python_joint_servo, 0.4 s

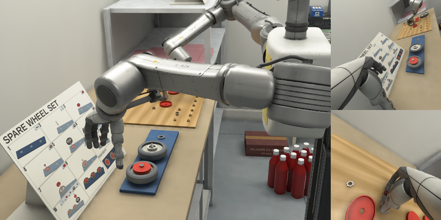R joints 81 85 -101 109 -129 46 -100, 584 -408 13, 2 -1 -100, 96 -28 2, 6, tips 17 35 122, 18 67 123, 7 47 73, -11 44 64. L joints 57 111 -51 120 124 -51 -23, 501 443 231, 0 0 -100, -71 70 0, 104, tips 9 10 133, 25 -112 135, 6 -113 135, -11 -113 131. Torso joints 651. Base. Camera 186 1227 708, 20 -89 -41, -98 -20 -4
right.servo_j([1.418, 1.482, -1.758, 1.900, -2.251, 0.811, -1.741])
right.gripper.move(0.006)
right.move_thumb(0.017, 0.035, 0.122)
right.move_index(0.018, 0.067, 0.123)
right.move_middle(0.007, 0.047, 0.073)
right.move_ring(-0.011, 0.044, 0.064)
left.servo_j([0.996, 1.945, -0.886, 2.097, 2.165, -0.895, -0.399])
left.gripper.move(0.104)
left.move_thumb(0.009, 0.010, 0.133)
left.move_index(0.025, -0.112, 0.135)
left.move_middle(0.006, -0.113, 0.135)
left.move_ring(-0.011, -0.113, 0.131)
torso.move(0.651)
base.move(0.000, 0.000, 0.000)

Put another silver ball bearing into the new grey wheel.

right.servo_j([1.453, 1.475, -1.731, 1.960, -2.233, 0.890, -1.716])
right.gripper.move(0.002)
right.move_thumb(0.017, 0.037, 0.121)
right.move_index(0.018, 0.063, 0.122)
right.move_ring(-0.011, 0.044, 0.065)
